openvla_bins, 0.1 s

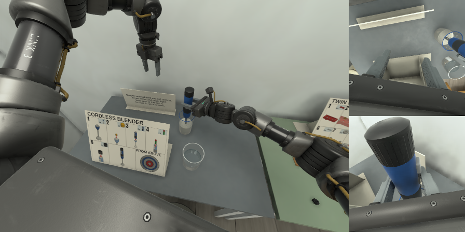R 68 -72 680, -67 -28 69, 70 -54 46, 47. L -111 -224 650, 0 64 77, 84 42 -35, 64. Base. Head 22 50. Camera 727, 0 -64 -77

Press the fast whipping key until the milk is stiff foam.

128 128 128 128 128 128 98 128 128 128 128 128 128 148 128 128 128 128 128
